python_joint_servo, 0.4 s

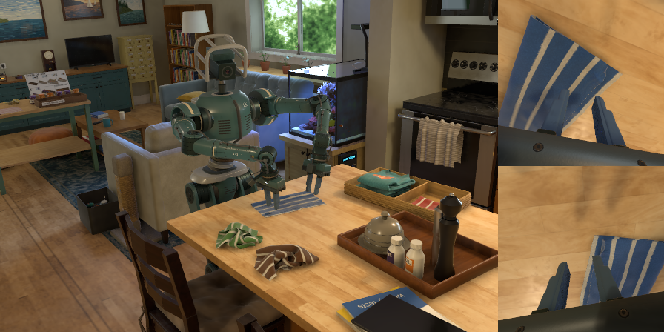R joints 90 26 -97 66 100 -82 -59, 567 -143 61, -6 12 -99, -99 -14 4, 31. L joints 98 20 -113 71 115 -64 -40, 556 73 56, -1 -24 -97, 99 13 -4, 32. Torso joints 459. Base. Camera 1956 -1214 843, -77 54 -33, 58 81 -5
right.servo_j([1.564, 0.446, -1.687, 1.148, 1.745, -1.426, -1.028])
right.gripper.move(0.031)
left.servo_j([1.711, 0.358, -1.974, 1.234, 2.011, -1.120, -0.694])
left.gripper.move(0.032)
torso.move(0.459)
base.move(0.000, 0.000, 0.000)

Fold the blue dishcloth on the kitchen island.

right.servo_j([1.556, 0.473, -1.668, 1.203, 1.723, -1.446, -1.255])
right.gripper.move(0.032)
left.servo_j([1.789, 0.309, -2.032, 1.445, 1.910, -0.991, -0.179])
